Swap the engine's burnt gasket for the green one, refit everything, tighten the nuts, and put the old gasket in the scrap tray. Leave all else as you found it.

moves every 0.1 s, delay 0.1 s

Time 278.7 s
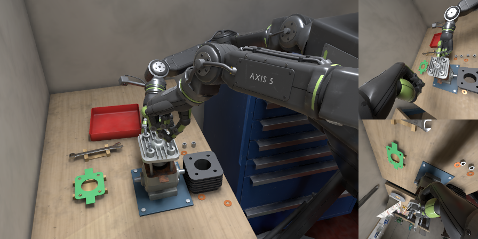C535 R475634426495485401500599485000t495544621i520534578m506544574r490540566l478539559e541610521 L496606388501600500586499449000t514457619i524453625m503454623r490458559l479460553e565547318

Lt502488494i499509496m499506497l500499498
R496495505501497501500 Lt500495497i502506498m498502499r499499498l500499498
R496496505502495499500 Lt499503500i505502500m499498502r499499498l500499498
R496497504502492498500 Lt499510502i502498501m501495503r500499498l500499498
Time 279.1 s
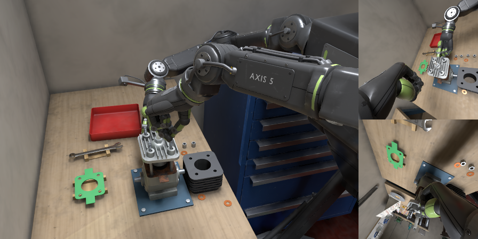C535 R475634426495485401500599485000t495544621i520534578m506544574r490540566l478539559e541610521 L496606388501600500586499449000t515454619i521449625m504454623r490457556l478458551e565547318

R496498504502490497500t498500500 Lr500500501l501501501
R496498504502490496500 Lr500501503l501501503
R496496504t497501499 Lt500498500i499502499m500501499r500502504l501502504
R496495504501496500500 Lt503481493i497511495m500509494r500501503
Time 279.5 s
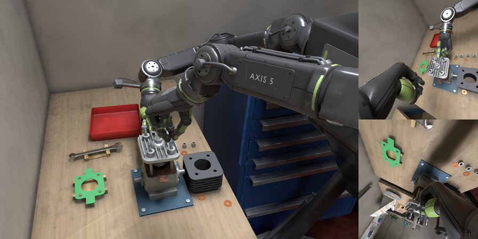C535 R475635426504487401508599487000t498544622i520534578m506544574r490540566l478539559e537612517 L496606388501600500586499449000t514463621i525448626m504450626r490457556l478458551e565547318

Lt505467484i495517491m499516489r500500501
Rt497500499 Lt505469483i495516491m500515489r500499499l500499499
R496496505501496501500 Lt503480489i496511494m500510494r500499497l500499498
R496497504501494499500 Lt501488493i499509496m498506496
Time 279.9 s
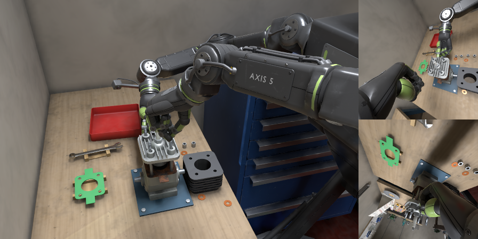C535 R475634426504487401509599488000t498545622i520534578m506544574r490540566l478539559e537612517 L496606388501600500586499449000t515454619i522451625m506454623r490458559l478459553e565547318

R496497504502491496500 Lt500496497i501505498m498502499r500499498l500499498
R496497504502490495500 Lt499504500i502501500m499498501r500499498l500499498
R496496504502490496500 Lt499511503i502497501m502495503r500499498
R497496505502492498500t497500499 Lr500501500l501500500
